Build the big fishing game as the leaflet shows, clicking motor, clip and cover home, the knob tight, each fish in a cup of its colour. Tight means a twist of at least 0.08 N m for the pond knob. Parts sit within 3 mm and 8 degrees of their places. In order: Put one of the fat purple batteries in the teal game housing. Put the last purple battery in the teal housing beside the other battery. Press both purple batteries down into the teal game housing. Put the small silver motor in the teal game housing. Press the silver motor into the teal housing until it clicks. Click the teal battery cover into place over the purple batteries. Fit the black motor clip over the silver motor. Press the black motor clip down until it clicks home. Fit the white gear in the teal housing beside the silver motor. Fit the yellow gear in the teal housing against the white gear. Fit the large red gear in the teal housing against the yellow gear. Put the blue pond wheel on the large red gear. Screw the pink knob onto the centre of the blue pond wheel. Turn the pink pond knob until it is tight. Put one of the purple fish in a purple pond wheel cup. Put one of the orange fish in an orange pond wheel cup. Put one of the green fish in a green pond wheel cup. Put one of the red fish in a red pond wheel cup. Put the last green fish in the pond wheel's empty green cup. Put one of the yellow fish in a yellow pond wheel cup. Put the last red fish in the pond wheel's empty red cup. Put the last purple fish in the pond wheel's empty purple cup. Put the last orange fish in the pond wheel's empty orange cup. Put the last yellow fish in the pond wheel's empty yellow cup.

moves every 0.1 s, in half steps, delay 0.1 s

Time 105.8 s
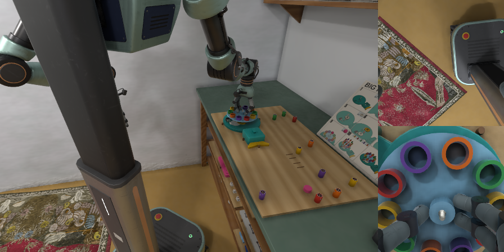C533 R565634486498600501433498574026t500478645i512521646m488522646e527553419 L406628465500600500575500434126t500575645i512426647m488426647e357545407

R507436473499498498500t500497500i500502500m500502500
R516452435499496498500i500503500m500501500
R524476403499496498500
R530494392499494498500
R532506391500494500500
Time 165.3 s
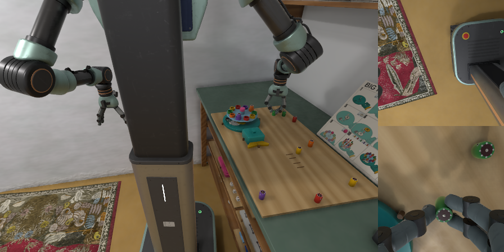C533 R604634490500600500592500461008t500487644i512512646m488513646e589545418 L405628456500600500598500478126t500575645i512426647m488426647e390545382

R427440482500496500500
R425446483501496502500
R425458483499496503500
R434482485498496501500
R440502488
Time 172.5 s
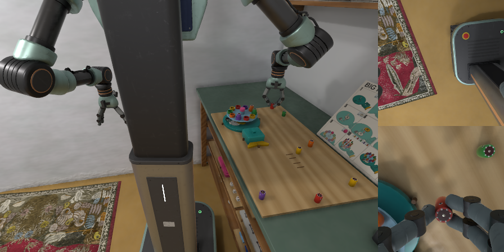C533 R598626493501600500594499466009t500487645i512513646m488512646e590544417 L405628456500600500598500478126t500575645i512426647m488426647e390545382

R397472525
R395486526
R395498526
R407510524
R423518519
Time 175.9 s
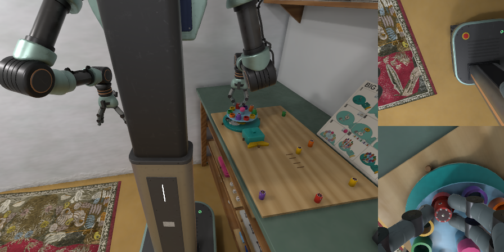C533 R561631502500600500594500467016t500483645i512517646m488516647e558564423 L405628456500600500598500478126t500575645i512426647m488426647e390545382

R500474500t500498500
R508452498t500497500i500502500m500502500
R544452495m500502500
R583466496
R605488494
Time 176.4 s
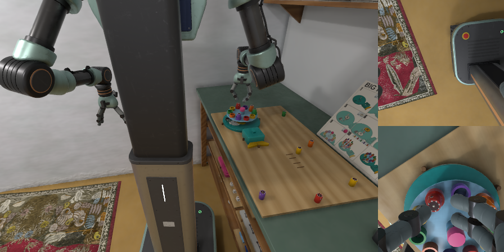C533 R569622502500600500594500467022t500480645i512519646m488519647e570560422 L405628456500600500598500478126t500575645i512426647m488426647e390545382

R608508495
R608520495
R605524497
R602526496
R604526495
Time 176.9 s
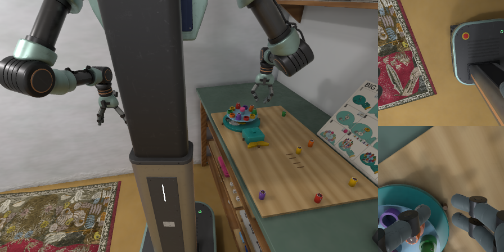C533 R598627501499600500594500467022t500480645i512519646m488519647e586549425 L405628456500600500598500478126t500575645i512426647m488426647e390545382

R601526495
R601528495
R589524494
R571520496
R549512497
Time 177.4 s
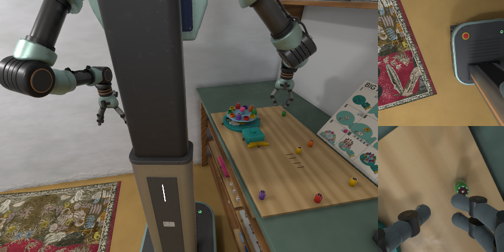C533 R620634500499600500594501467022t500480645i512519646m488519647e589546432 L405627456500600500598500478126t500575645i512426647m488426647e390545382

R527506498
R512502497
hold
hold
hold
hold
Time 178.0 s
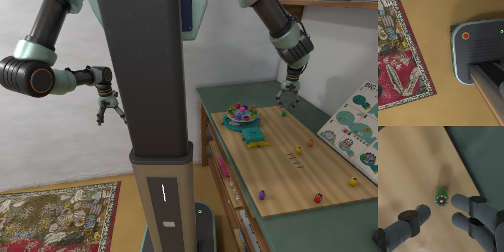C533 R626635499500600500594500467022t500480645i512519646m488519647e589546436 L405628456500600500598500478126t500575645i512426647m488426647e390545382

R497498499
hold
R497496499
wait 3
R497522499
R497542499499500498500
R496544500
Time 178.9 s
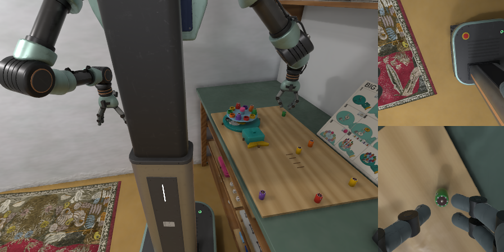C533 R625639499500600500594500467022t500480645i512519646m488519647e587547439 L405627456500600500598500478126t500575645i512426647m488426647e390545382

R498528501t500504500i500496500m500496500
R499516498i500495500m500495500
R499506498t500504500m500495500
R499502498t500504500i500495500m500495500
Rt500504500i500495500m500495500
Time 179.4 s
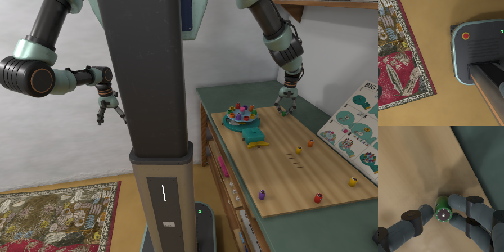C533 R625644500500600500594500467014t500484645i512515646m488515647e585548443 L405628456500600500598500478126t500575645i512426647m488426647e390545382

Rt500504500i500495500m500495500
Rt500502499i500499499m500498499
Rt500505498i500497498m500497498
R499498498t500508496i500495497m500494497
R499494498
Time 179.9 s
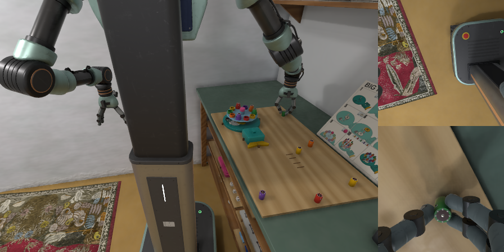C533 R625645500501600500594499467010t500486645i512512646m488513647e585548443 L405628456500600500598500478126t500575645i512426647m488426647e390545382

R499476498t500508497i500494498m500493498
R495456499
R462450494
R428454488
R408456484
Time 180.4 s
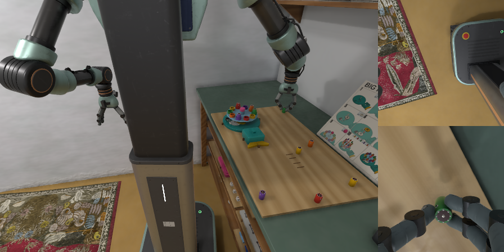C533 R621637499501600500594499467009t500487645i512512646m488512647e588547431 L405628456500600500598500478126t500575645i512426647m488426647e390545382

R404454486
R405456488
R408458489
R411460489
R408462489
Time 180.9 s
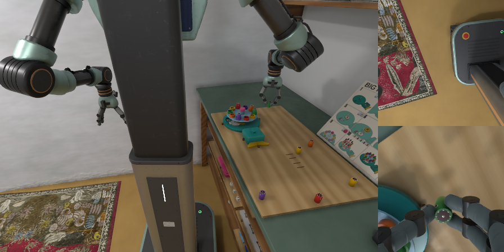C533 R599627496501600500594499467009t500487645i512512646m488512647e589546420 L405628456500600500598500478126t500575645i512426647m488426647e390545382

R404472486499498503500
R401484486
R400492487
R398498488500500500500
R395502487
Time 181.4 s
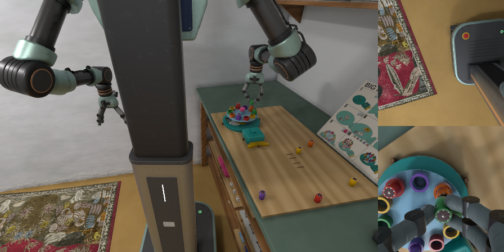C533 R572621492500600500595500468008t500487645i512512646m488512647e574556413 L405627456500600500598500478126t500575645i512426647m488426647e390545382

R401506488
R415512489
R437518490
R459518494
R475514496
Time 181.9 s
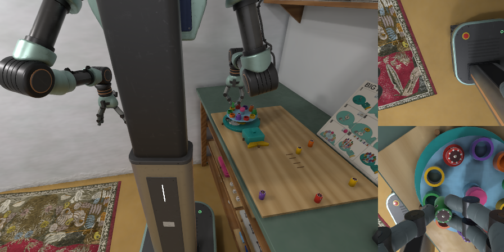C533 R550624489500600500595500468008t500487645i512512646m488512647e551565410 L405628456500600500598500478126t500575645i512426647m488426647e390545382

R489508497
hold
hold
R500498500
R500500500
R500506500
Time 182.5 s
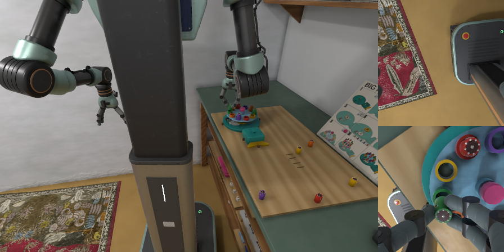C533 R548625489500600500595500468008t500487645i512512646m488512647e548565410 L405628456500600500598500478126t500575645i512426647m488426647e390545382

R502512499
R502514499
R502516499
R500516500
R500514500
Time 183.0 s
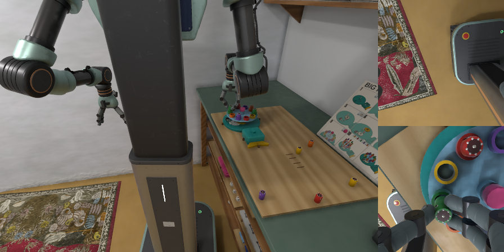C533 R548629489500600500595500468008t500487645i512512646m488512647e548565410 L405628456500600500598500478126t500575645i512426647m488426647e390545382

R500508500
hold
hold
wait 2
R500502500t500504499i500498500m500496499
Rt500500501i500499500m500499500
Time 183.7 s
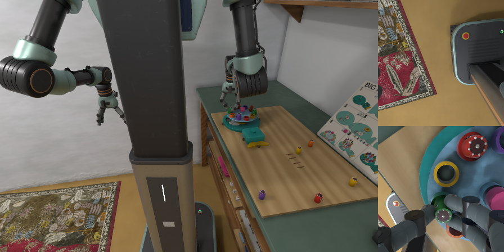C533 R548630489500600500595500468009t500487645i512512646m488512647e547565410 L405628456500600500598500478126t500575645i512426647m488426647e390545382

R499502498t500498500i500501500m500501500
Rt500497500i500503500m500503500
Rt500497499i500504500m500504500
Ri500504500m500504500
Rm500504500
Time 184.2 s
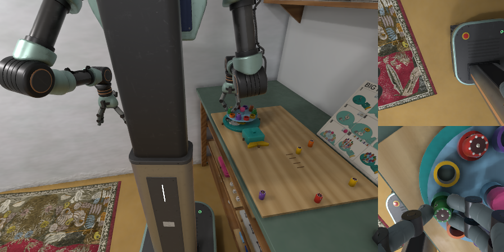C533 R548631489500600500595500468016t500483645i512516646m488516647e547565410 L405628456500600500598500478126t500575645i512426647m488426647e390545382

Rt500499500m500503500
R503500501t500499500i500501500
Ri500501500
Rt500499500i500501500
Ri500501500
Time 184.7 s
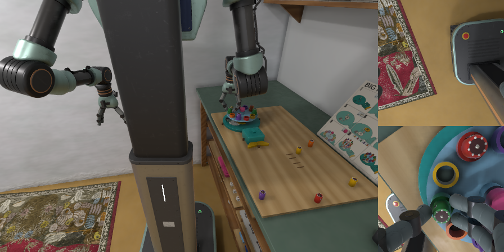C533 R548631489500600500595500468020t500481645i512518647m488519647e547565410 L405628456500600500598500478126t500575645i512426647m488426647e390545382

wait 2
R499474498
R507450496t500498500i500501500
R540450489500498500500
R578466478i500501500m500501500
R601486474
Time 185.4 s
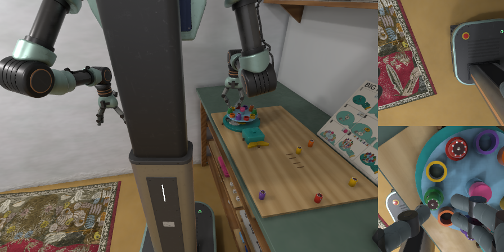C533 R556622487501600500595499469023t500479645i512519647m488519647e561561408 L405628456500600500598500478126t500575645i512426647m488426647e390545382

R604500472
R602506473
R601506474500498500500
R598508473
R598512473500498500500
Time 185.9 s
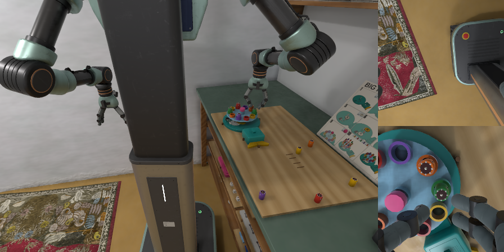C533 R583624480500600500595500470023t500479645i512519647m488520647e592539406 L405628456500600500598500478126t500575645i512426647m488426647e390545382

R598520473
R598528473
R593532474500498500500
R593532474
R596532474
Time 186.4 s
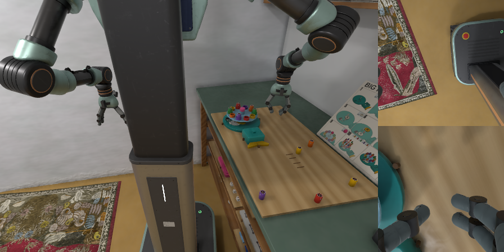C533 R609631473500600499596500471023t500479645i512519647m488520647e600528408 L405627456500600500598500478126t500575645i512426647m488426647e390545382

R590530476
R555518484
hold
R500498500
hold
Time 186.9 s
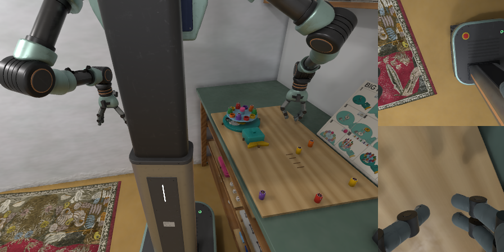C533 R621636470500600500596500471023t500479645i512519647m488520647e600530410 L405627456500600500598500478126t500575645i512426647m488426647e390545382

B499500500
B494498497
B483495491
B469491485
B457488480
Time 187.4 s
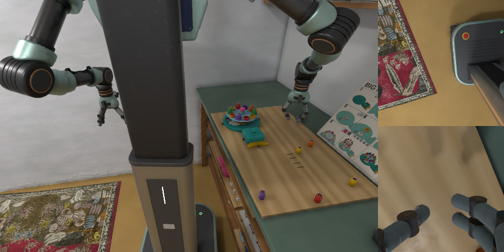C533 R623636462500600499595499469023t500479645i512519647m488520647e601530400 L407628453500600500597500476126t500575645i512426647m488426647e390545378

B447485475
B441483472
B437482470
B436483469
B440484471
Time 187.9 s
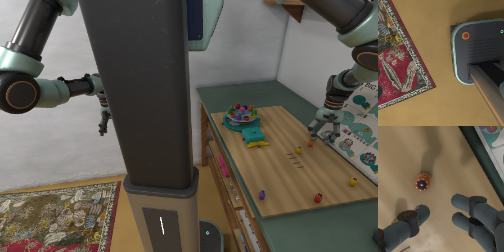C533 R633636418500600500592500460023t500479645i512519647m488520647e605529366 L417627429500600500595500468126t500575645i512426647m488426647e393544360

B445485473
B451486476
B461489481
B472492487
B486496493
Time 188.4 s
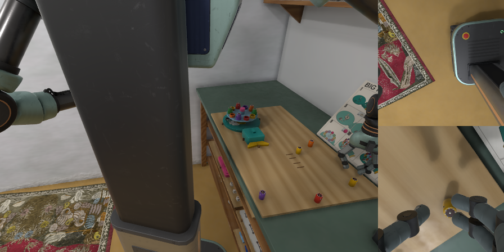C533 R639635376500600500588500452023t500479645i512519647m488520647e606530323 L424627406500600501591500459126t500575645i512426647m488426647e394545338

hold
hold
hold
hold
hold
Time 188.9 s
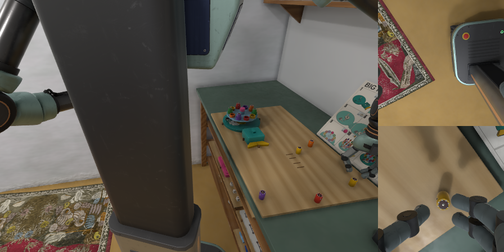C533 R639635377500600499588500452023t500479645i512519647m488520647e606530321 L424628407500600500591500459126t500575645i512426647m488426647e394545337

hold
hold
hold
hold
R497522499
